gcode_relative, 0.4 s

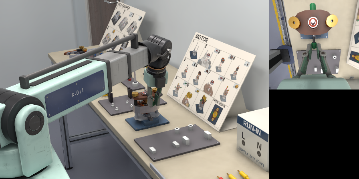R 588 378 104, 0 26 -97, 100 -1 0, 15. Base. Camera -27 -997 729, 34 87 -36, 92 -39 -6

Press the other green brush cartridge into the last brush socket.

G91 G1 X-0.1 Y0.4 Z-0.7 A0.0 B0.0 C0.0 S0.0
